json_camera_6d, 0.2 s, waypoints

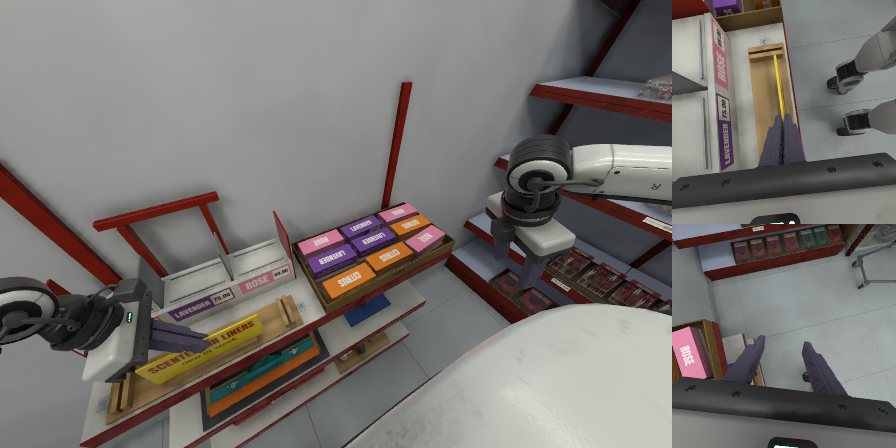R 370 92 468, 38 66 64, 12 66 -74, 63. L -271 237 446, 37 55 75, 48 57 -66, 3. Base. Head -30 41. Camera 566, 0 -75 -66
{"right": {"position": [0.370, 0.092, 0.468], "rotation": [0.916, -0.362, -0.175, 0.117, 0.657, -0.745], "gripper": 0.063}, "left": {"position": [-0.271, 0.237, 0.446], "rotation": [0.792, -0.609, 0.051, 0.484, 0.574, -0.660], "gripper": 0.003}, "base": [0.000, 0.000, 0.000], "head": [-0.520, 0.720]}

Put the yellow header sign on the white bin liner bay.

{"right": {"position": [0.370, 0.091, 0.468], "rotation": [0.915, -0.363, -0.173, 0.118, 0.655, -0.747], "gripper": 0.063}, "left": {"position": [-0.276, 0.167, 0.397], "rotation": [0.794, -0.606, 0.053, 0.486, 0.580, -0.654], "gripper": 0.000}, "base": [0.000, 0.000, 0.000], "head": [-0.518, 0.720]}
